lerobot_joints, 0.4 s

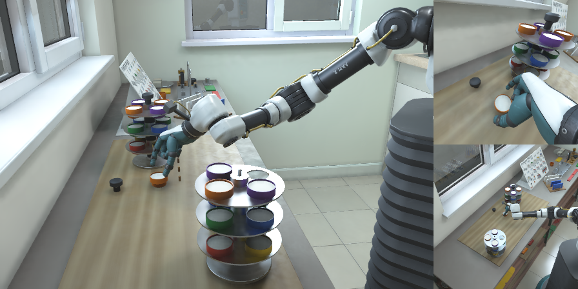R joints 9 49 82 4 -80 120, 430 -667 71, 43 -18 -89, -38 -93 0, 47, tips 15 4 124, 15 90 126, 6 44 74, -10 40 66, -22 39 60. Torso joints 316. Base. Camera 1108 23 504, -75 -55 -36, -58 81 -1
{"j1.pos": 9.3, "j2.pos": 48.9, "j3.pos": 82.4, "j4.pos": 4.4, "j5.pos": -79.9, "j6.pos": 119.5, "grip.pos": 49, "thumb_x.pos": 14.9, "thumb_y.pos": 4.3, "thumb_z.pos": 124.5, "index_x.pos": 14.6, "index_y.pos": 89.6, "index_z.pos": 125.7, "middle_x.pos": 6.2, "middle_y.pos": 43.9, "middle_z.pos": 74.2, "ring_x.pos": -9.8, "ring_y.pos": 40.4, "ring_z.pos": 65.7, "little_x.pos": -21.5, "little_y.pos": 38.8, "little_z.pos": 59.7, "t1.pos": 315.6, "forward.pos": 0.0, "left.pos": 0.0, "turn_left.pos": 0.0}

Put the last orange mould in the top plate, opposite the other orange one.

{"j1.pos": 9.5, "j2.pos": 47.5, "j3.pos": 79.4, "j4.pos": 3.0, "j5.pos": -77.4, "j6.pos": 119.8, "grip.pos": 43, "thumb_x.pos": 14.9, "thumb_y.pos": 8.3, "thumb_z.pos": 124.5, "index_x.pos": 14.7, "index_y.pos": 86.6, "index_z.pos": 125.7, "middle_x.pos": 6.2, "middle_y.pos": 44.1, "middle_z.pos": 73.4, "ring_x.pos": -9.8, "ring_y.pos": 40.4, "ring_z.pos": 65.6, "little_x.pos": -21.3, "little_y.pos": 38.8, "little_z.pos": 59.7, "t1.pos": 315.5, "forward.pos": 0.0, "left.pos": -0.1, "turn_left.pos": 0.0}
